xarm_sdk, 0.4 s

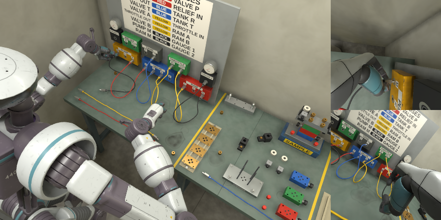R 571 -202 947, 43 0 -90, 90 -1 43, 19, tips 24 31 133, 25 86 136, 9 54 93. L 840 341 896, 69 -55 -46, 9 -57 82, 1, tips 21 -44 152, 25 -73 155, 8 -56 78. Base. Camera -68 -651 2067, 50 32 -80, 56 -83 2
right.set_servo_cartesian([571.5, -201.6, 947.0, 154.4, -0.4, 89.7])
right.set_gripper_position(136)
right.move_thumb(23.8, 30.5, 133.4)
right.move_index(25.4, 85.7, 135.6)
right.move_middle(8.6, 54.1, 92.6)
left.set_servo_cartesian([839.9, 340.9, 896.4, 119.6, -20.3, 40.4])
left.set_gripper_position(5)
left.move_thumb(20.6, -43.6, 152.4)
left.move_index(24.6, -73.2, 155.0)
left.move_middle(8.5, -56.2, 78.2)
base.move(0.0, 0.0, 0.0)

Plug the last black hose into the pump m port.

right.set_servo_cartesian([571.8, -201.7, 946.8, 154.4, -0.5, 89.7])
right.set_gripper_position(137)
right.move_thumb(23.8, 30.2, 132.9)
right.move_index(24.9, 85.2, 135.5)
right.move_middle(8.6, 54.2, 92.8)
left.set_servo_cartesian([843.3, 340.1, 897.1, 126.3, -25.8, 37.7])
left.set_gripper_position(2)
left.move_thumb(27.4, -72.4, 140.5)
left.move_index(29.8, -43.6, 142.5)
left.move_middle(8.5, -56.2, 78.1)
base.move(0.1, 0.0, 0.0)
